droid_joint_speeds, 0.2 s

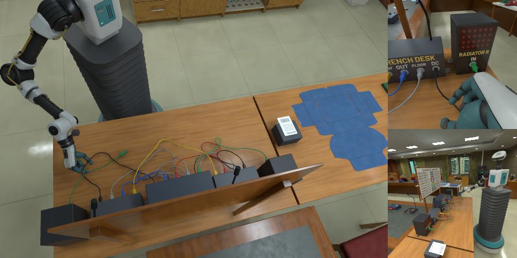R joints -24 48 101 4 -34 106, 413 -476 95, 51 32 -80, 53 -85 -1, 14, tips 15 26 124, 15 68 125, 7 43 74, -10 40 66, -21 39 60. Torso joints 433. Base. Camera 944 -455 1231, -25 38 -89, 72 69 8

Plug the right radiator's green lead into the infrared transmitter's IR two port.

[0.04, 0.06, 0.00, 0.81, 0.32, -1.08, 0.85, 0.000, 0.000, 0.000, 0.000, 0.000, 0.000, 0.000, 0.000, 0.000, 0.000, 0.000, 0.000, 0.000, 0.000, 0.000, 0.000, 0.000, 0.000, 0.00]
